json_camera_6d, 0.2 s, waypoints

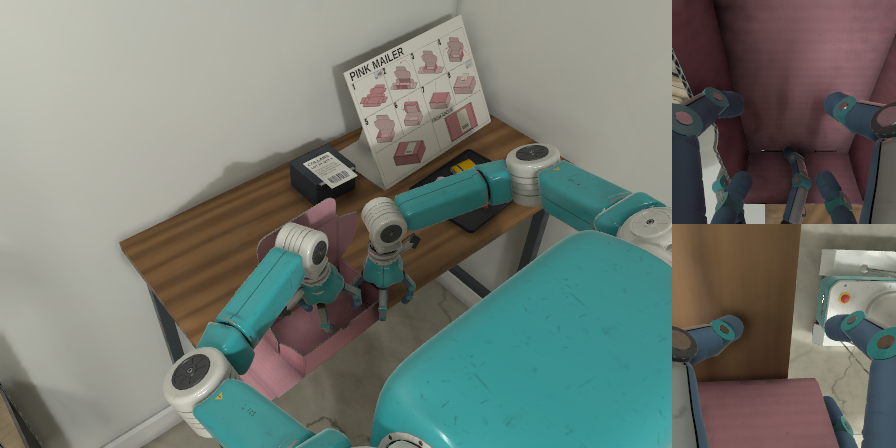R 95 153 1311, 4 74 68, -6 68 -73, 76, tips 0 -45 123, 45 0 123, 0 45 123, -41 0 123. L -9 157 1229, 22 56 80, -97 10 20, 75, tips 0 44 123, 44 0 123, 0 -44 123, -43 0 123. Base. Camera 1841, -1 -72 -70
{"right": {"position": [0.095, 0.153, 1.311], "rotation": [0.998, 0.013, -0.069, -0.060, 0.677, -0.734], "gripper": 0.076, "thumb": [0.000, -0.045, 0.123], "index": [0.045, 0.000, 0.123], "middle": [0.000, 0.045, 0.123], "ring": [-0.041, 0.000, 0.123]}, "left": {"position": [-0.009, 0.157, 1.229], "rotation": [-0.030, 0.823, -0.568, -0.974, 0.103, 0.200], "gripper": 0.075, "thumb": [0.000, 0.044, 0.123], "index": [0.044, 0.000, 0.123], "middle": [0.000, -0.044, 0.123], "ring": [-0.043, 0.000, 0.123]}, "base": [0.000, 0.000, 0.000]}

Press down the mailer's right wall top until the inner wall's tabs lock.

{"right": {"position": [0.099, 0.160, 1.320], "rotation": [0.995, -0.009, -0.098, -0.066, 0.673, -0.736], "gripper": 0.074, "thumb": [0.000, -0.044, 0.123], "index": [0.045, 0.000, 0.123], "middle": [0.000, 0.042, 0.122], "ring": [-0.056, 0.000, 0.125]}, "left": {"position": [0.003, 0.158, 1.257], "rotation": [-0.020, 0.852, -0.523, -0.964, 0.122, 0.236], "gripper": 0.075, "thumb": [0.000, 0.044, 0.123], "index": [0.044, 0.000, 0.123], "middle": [0.000, -0.044, 0.123], "ring": [-0.043, 0.000, 0.123]}, "base": [0.000, 0.000, 0.000]}
